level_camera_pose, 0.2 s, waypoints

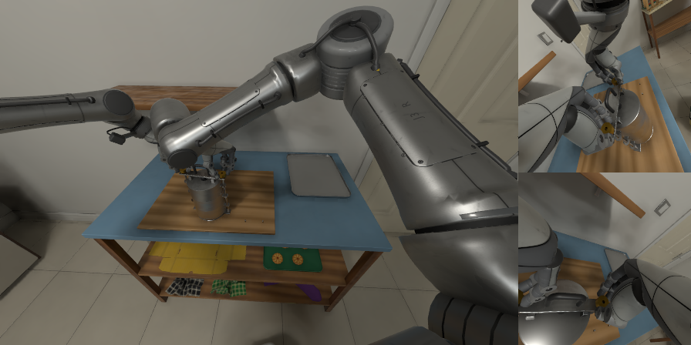R -120 344 437, 0 100 0, 64 0 77, 17, tips 16 33 134, 26 66 136, 6 67 135, -11 46 60. L -254 343 460, 0 100 0, -92 0 -39, 17, tips 16 -34 134, 26 -67 136, 6 -68 135, -11 -47 60. Base. Head -14 38. Camera 553, 0 62 79, 100 0 0
R470586359500600500564500577017t500500500i500500500m500500500r500500500 L436586365500600500408500461017t500500500i500500500m500500500r500500500 B500500500 E500500

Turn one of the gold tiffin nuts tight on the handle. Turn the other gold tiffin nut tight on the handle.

R470586359500600500579500561003t500515495i498491497m500492497r500499501 L436586365500600500403500477002t500484495i498509497m499507497
